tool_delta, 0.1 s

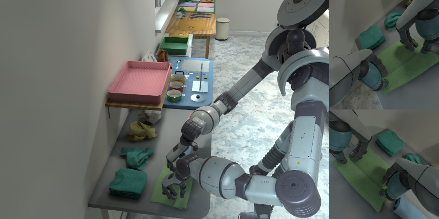R 73 1098 1062, 27 96 -4, -96 27 -4, 19, tips 21 38 154, 30 77 155, 6 77 154. L 51 1099 900, 27 96 -4, 91 -27 -30, 18, tips 21 -39 153, 30 -77 155, 6 -77 154. Base. Camera 1892, -1 56 83, 100 1 0

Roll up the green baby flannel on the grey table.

R500499501499500500501t500500500i500500500m500500500 L500500501501499501500t500500500i500500499m500500500 B500500500
